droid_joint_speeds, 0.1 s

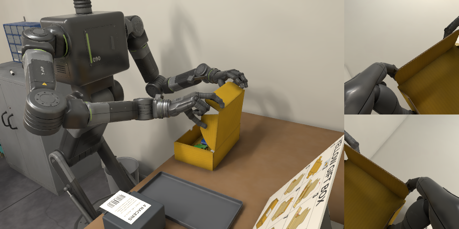R joints 65 34 -96 105 -40 -50 109, 545 1 1008, 73 37 -58, 51 26 82, 79, tips 18 1 125, 23 95 125, 6 94 125, -10 40 66, -21 39 59. L joints 5 18 5 109 65 -30 -41, 536 228 1008, 75 -32 -58, -53 23 -82, 79, tips 18 0 125, 24 -94 125, 6 -94 125, -10 -40 67, -21 -39 60. Torso joints 356. Base. Camera 928 -730 1390, -54 73 -41, 82 58 -5

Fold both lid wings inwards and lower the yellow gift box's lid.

[-0.13, -0.05, 0.02, -0.14, -0.17, 0.04, 0.09, 0.18, -0.016, -0.001, 0.008, 0.000, 0.000, 0.000, 0.000, 0.000, 0.000, 0.000, 0.000, 0.000, 0.000, 0.000, 0.000, -0.07, 0.05, -0.06, -0.11, 0.20, 0.16, -0.20, 0.19, 0.000, 0.000, 0.000, 0.000, 0.000, 0.000, 0.000, 0.000, 0.000, 0.000, 0.000, 0.000, 0.000, 0.000, 0.000, 0.000, 0.000, 0.000, 0.00]
